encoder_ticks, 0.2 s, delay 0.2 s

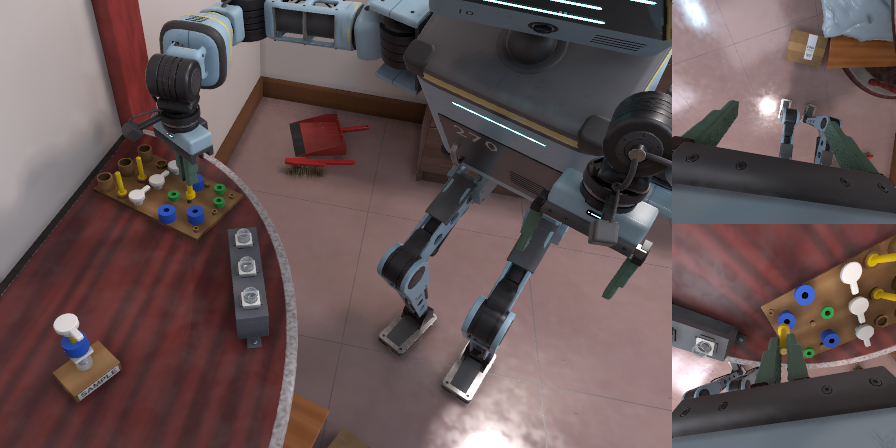R joints 110 74 -70 105 85 -94 33, 495 -440 133, -1 -1 -100, -5 -100 1, 9. L joints 151 53 -83 131 116 -99 81, 380 206 297, 0 0 -100, 0 -100 0, 110. Torso joints 210. Base. Camera 961 229 805, -59 -40 -70, -63 77 9
3301,2890,1248,3241,3019,982,2419,9,3762,2649,1102,3539,3372,920,2971,110,210,0,0,2048

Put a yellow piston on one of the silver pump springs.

3343,2711,1225,3237,2996,945,2587,6,3763,2649,1103,3538,3373,919,2971,110,209,0,0,2048
